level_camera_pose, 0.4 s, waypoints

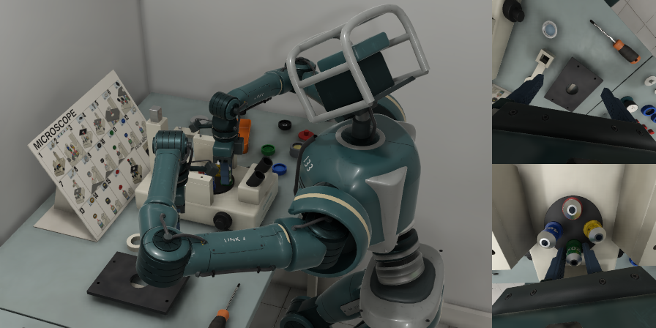R -65 1058 1494, 0 100 0, 15 0 99, 32. L -167 981 1198, -1 100 0, 6 0 -100, 110. Base. Camera 1161, -1 56 83, 100 1 0
R484764623500600500515500599032 L458745550499600500506500400110 B500500500

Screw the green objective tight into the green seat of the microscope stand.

R484764624500600500441500581032
